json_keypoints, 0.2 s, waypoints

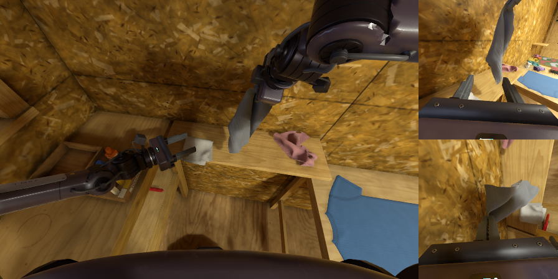R 536 -139 1357, 67 5 -74, -73 22 -65, 2. L 481 75 1172, 49 -87 -9, -87 -49 0, 60. Base. Head 0 52. Camera 131 1 1635, 62 0 -79, 0 -100 0
{"right": {"points": [455.5, -144.6, 1445.6, 543.7, -141.5, 1363.7, 527.8, -136.8, 1349.6]}, "left": {"points": [421.8, 179.3, 1182.3, 445.9, 55.5, 1171.7, 515.7, 95.1, 1171.8]}, "base": [0.0, 0.0, 0.000], "head": [0.000, 0.900]}

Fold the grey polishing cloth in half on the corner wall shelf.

{"right": {"points": [455.5, -144.1, 1445.4, 542.8, -139.8, 1362.6, 527.9, -137.3, 1349.4]}, "left": {"points": [421.8, 179.4, 1182.3, 445.8, 55.6, 1171.7, 515.7, 95.2, 1171.9]}, "base": [0.1, 0.0, 0.000], "head": [-0.001, 0.900]}
